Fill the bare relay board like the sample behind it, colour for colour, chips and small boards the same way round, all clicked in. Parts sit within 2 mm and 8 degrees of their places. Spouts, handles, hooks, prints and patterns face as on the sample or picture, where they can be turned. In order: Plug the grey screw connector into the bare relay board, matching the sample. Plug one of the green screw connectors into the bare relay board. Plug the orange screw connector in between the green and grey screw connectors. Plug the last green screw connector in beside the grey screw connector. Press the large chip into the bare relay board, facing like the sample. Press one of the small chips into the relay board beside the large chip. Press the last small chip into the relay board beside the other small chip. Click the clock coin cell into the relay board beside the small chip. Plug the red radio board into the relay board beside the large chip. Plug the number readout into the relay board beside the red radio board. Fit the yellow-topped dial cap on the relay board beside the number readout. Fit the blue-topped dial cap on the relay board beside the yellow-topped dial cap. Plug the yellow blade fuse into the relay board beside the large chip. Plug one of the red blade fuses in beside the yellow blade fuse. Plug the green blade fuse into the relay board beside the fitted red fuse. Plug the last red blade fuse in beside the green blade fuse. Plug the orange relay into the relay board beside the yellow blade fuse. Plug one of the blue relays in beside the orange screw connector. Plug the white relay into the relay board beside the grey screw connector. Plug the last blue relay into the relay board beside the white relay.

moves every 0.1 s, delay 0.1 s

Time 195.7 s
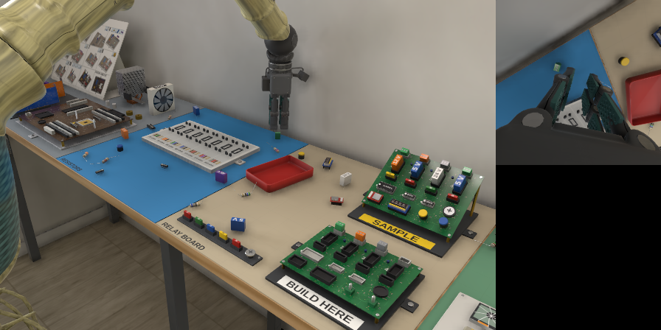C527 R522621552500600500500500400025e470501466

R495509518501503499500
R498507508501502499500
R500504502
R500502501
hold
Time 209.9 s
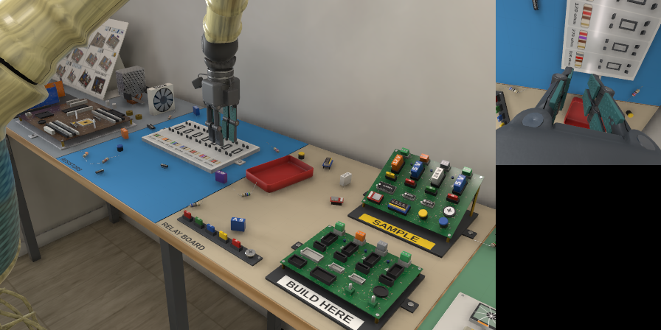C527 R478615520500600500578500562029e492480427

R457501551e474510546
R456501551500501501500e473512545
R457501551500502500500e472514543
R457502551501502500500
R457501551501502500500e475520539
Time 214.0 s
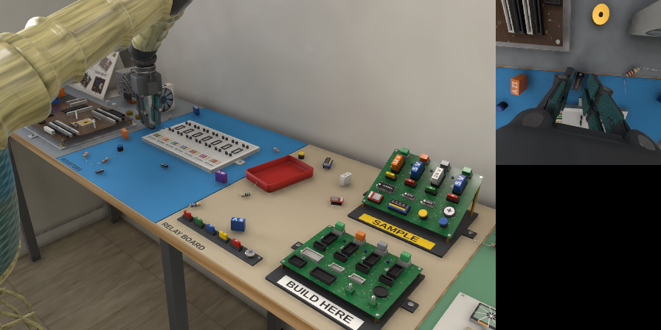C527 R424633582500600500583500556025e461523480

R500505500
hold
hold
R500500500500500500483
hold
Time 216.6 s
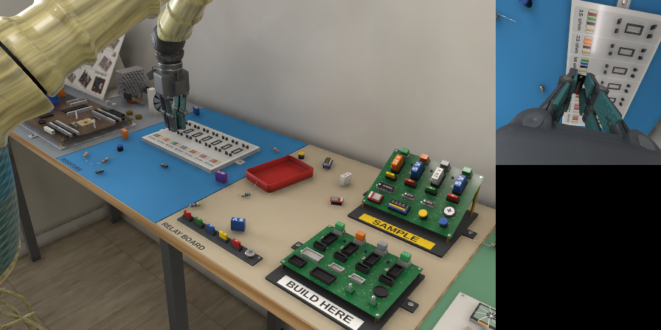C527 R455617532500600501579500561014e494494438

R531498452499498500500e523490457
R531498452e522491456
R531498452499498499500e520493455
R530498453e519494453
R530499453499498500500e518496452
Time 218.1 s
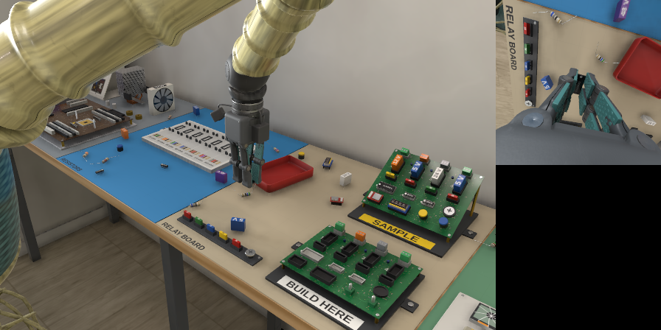C527 R503617455499600501573500569014e516494352

R531501453499498499500e496514444
R531500453e494516444
R531501453499499500500e491518445
R530503454499498500500e490520448
R527505458e490521455
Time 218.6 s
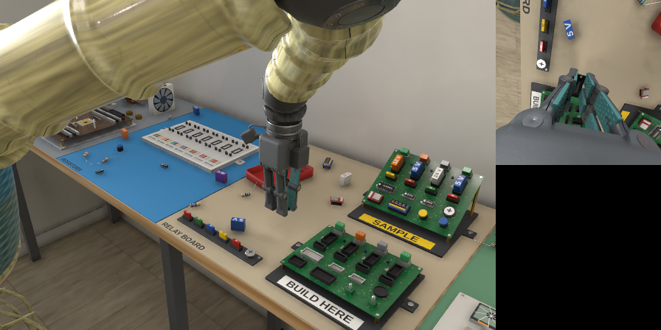C527 R520618426499600501570500571014e512505320

R524507464499499499500e491520463
R518510473e494517475
R512512482499499499500e497512486
R507511491e500506496
R503509497e502504502
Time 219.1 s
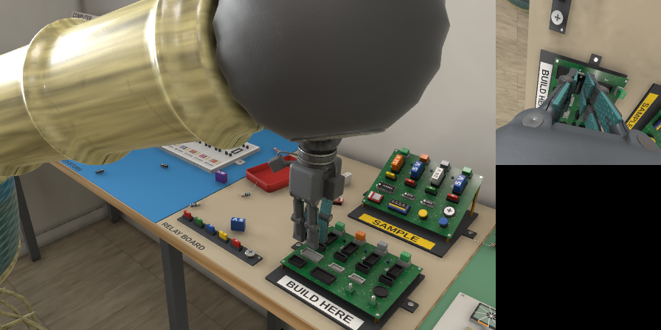C527 R529624413499600501569500572014e509513307

R501505500
R500502500
hold
R499500500
hold
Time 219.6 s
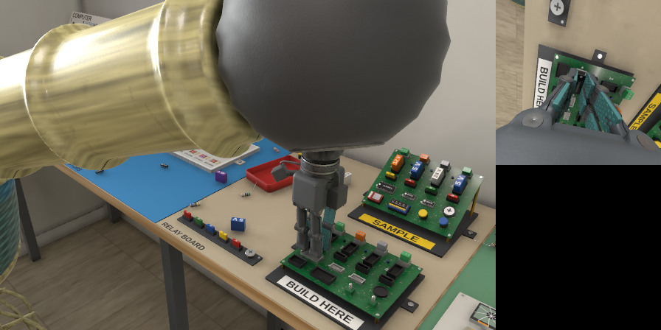C527 R529625413500600500569500572014e509514307

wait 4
R499499501
hold
hold
R500500501
hold
hold
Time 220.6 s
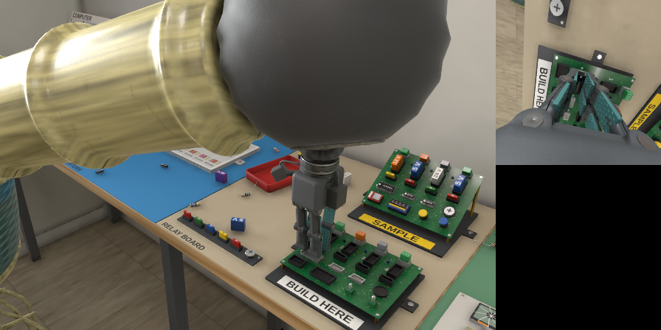C527 R529625413500600500569500572014e509513308

R499502500
R499505500
R499505501
R500504501
R500504501
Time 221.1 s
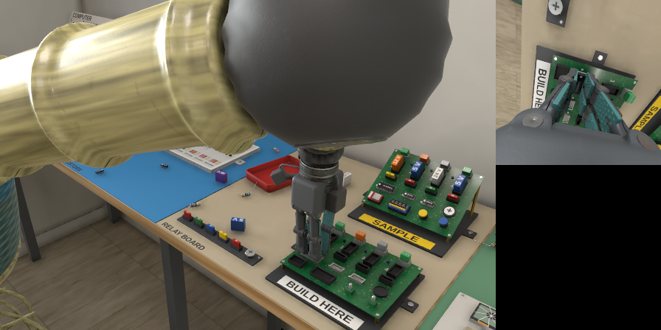C527 R529628413500600500569500572014e510513309

R500504500
hold
R501501501
R500501502
R498501502
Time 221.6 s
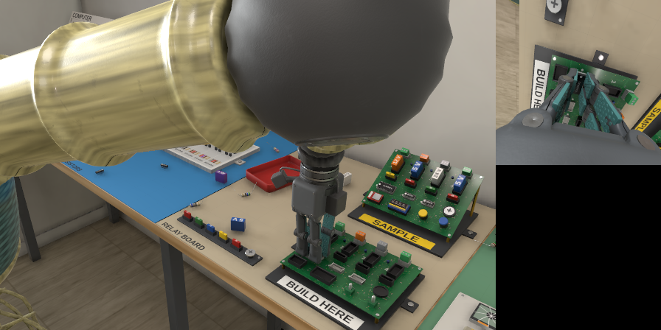C527 R529629413500600500569500572014e510513310

R498502500
R498502499
R499504499500499500500
R499505501
R499505501500499500500
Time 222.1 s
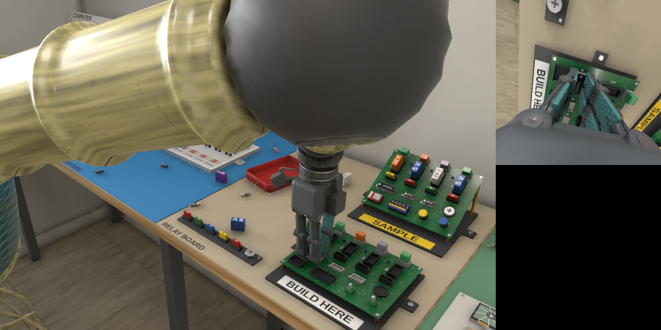C527 R529629413500600500569500573014e510513310

R499505501500499500500
hold
hold
R500500501500500500500
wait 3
R499500501500500500500
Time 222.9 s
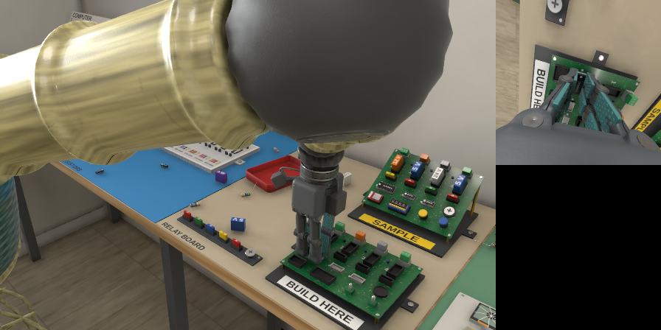C527 R529629413499600500569501573014e510513310

hold
hold
hold
R499500500500500500510
R499500500500500500505
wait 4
R500499501
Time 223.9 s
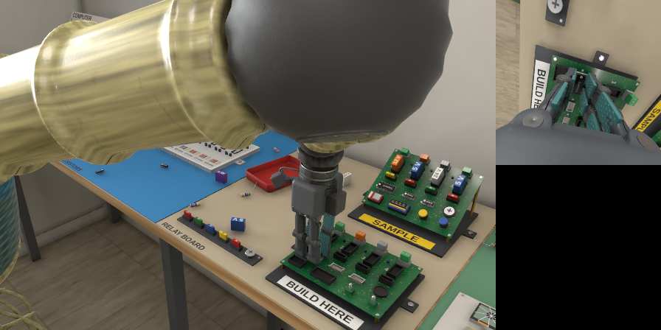C527 R529629413499600500569501573020e510513310

R500495501
R500493501
R499494501500501500500
hold
hold
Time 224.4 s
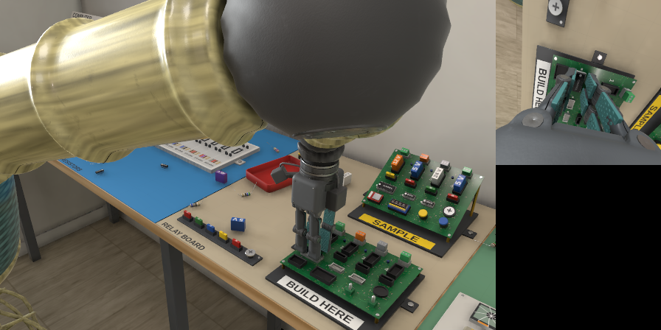C527 R529626413499600500569501572020e510512310

R500500500500500500480
hold
R499499500
hold
R499501500
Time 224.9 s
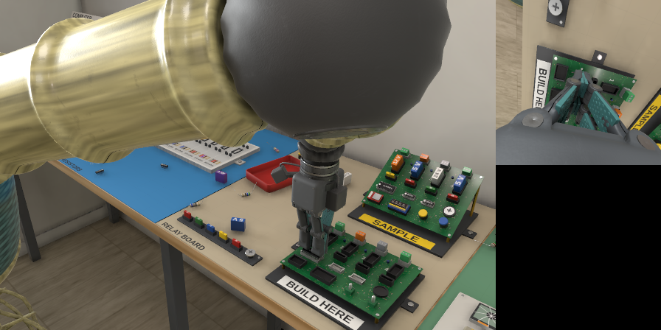C527 R529626413499600500569500572000e510512309

R500505500
R500510501
R500513501
R499516501
R499518500500500500500e504508503
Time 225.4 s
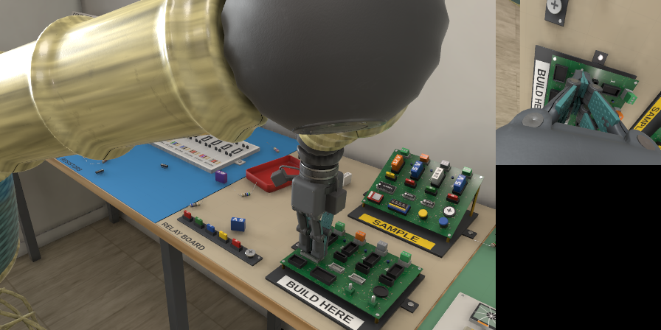C527 R529628413500600500569500572000e510512311

R499517500
R499509500
R499502500
R499500500
hold
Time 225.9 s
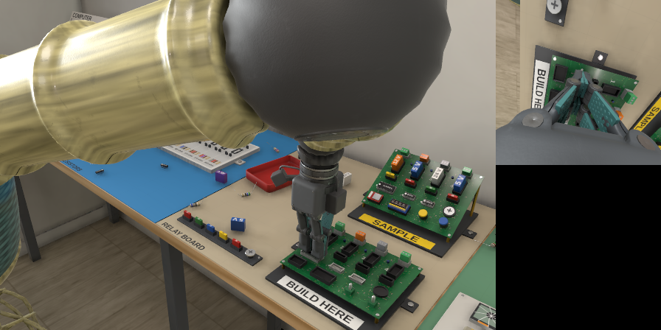C527 R529628413500600500569500572000e510513310

hold
hold
R500499501
R500497501
R498491502
R496486504500500500522
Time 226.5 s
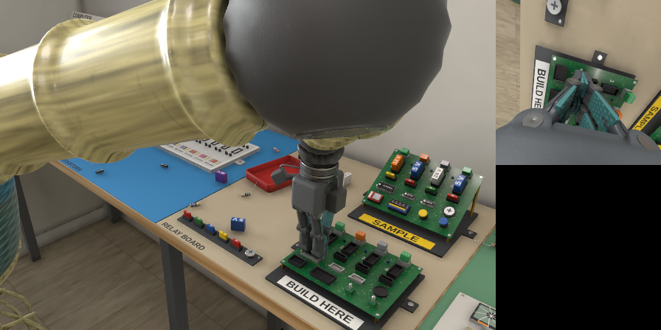C527 R529626414500600500569500572000e510512310

R491482509500499500500
R486481516e501489510
R479483526500499500500e504484521
R472487533500499500500e507480533
R466492539500498500500e508478543
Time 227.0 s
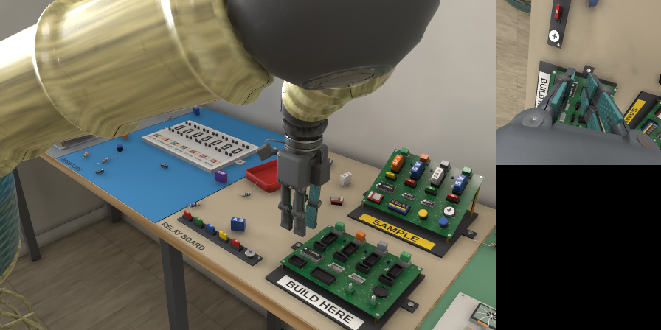C527 R520617424500600500568500573022e511504319

R464495543500498500500e509478550
R462498543500498501500e508481553
R463499544501498501500e506483554
R463499544501498500500e504485555
R462499544501498500500e502486557
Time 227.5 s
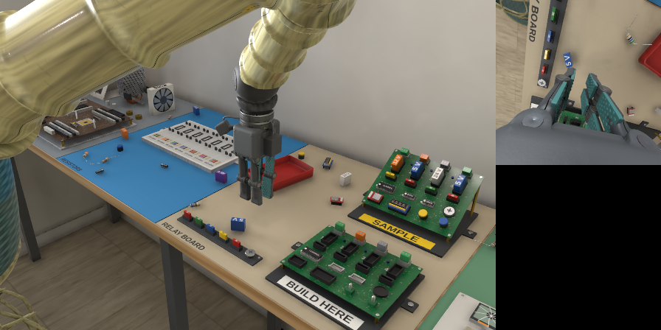C527 R500616448500600499565500576022e515493349

R462500543501497501500e500489556
R463500543e498491556
R463500543501498501500e495493556
R463501544501498501500e493495556
R463502544501498500500e491498556
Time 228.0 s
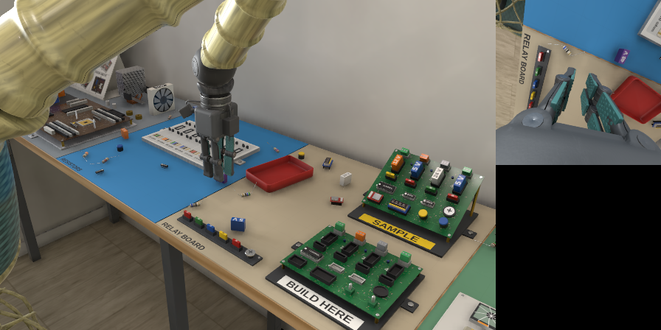C527 R478616474500600499562500579022e513487381

R462503544501498500500e490499556
R463504543501498501500e487501555
R463505543501498501500e486503553
R464505544501498500500e484506552
R464506543500498500500e482507552
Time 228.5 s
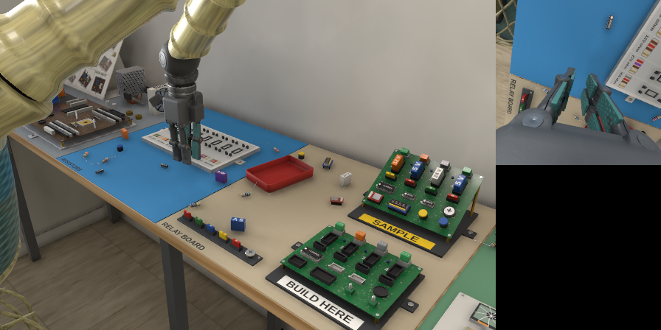C527 R460618495500600500559500581022e505488412

R465507541500498500500e482508548
R467508539501498500500e482510544
R472510533
R479511525501499501500
R487509516
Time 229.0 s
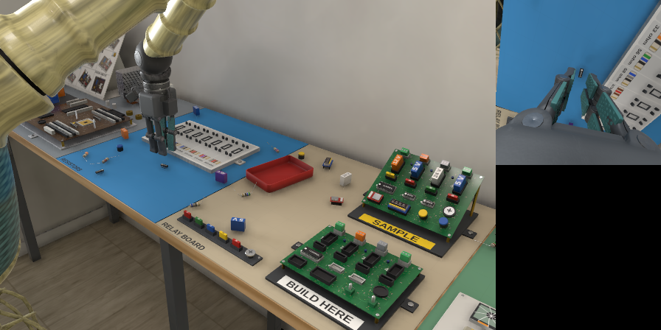C527 R443624515500600499556501583022e495493435

R493507509
R497505504
hold
hold
hold
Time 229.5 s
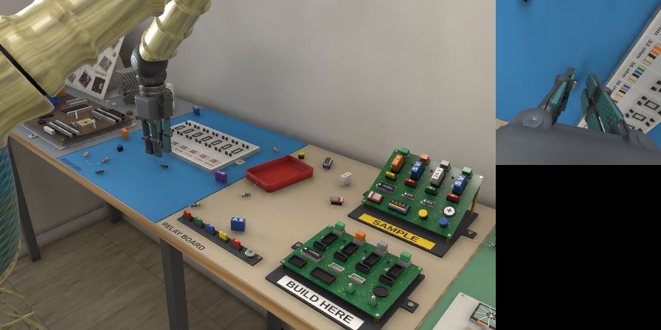C527 R442626517500600500556500583022e494495438

R500500500
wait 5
R500500500
R500500499
hold
hold
R500500500
hold
hold
R501501499500499500500
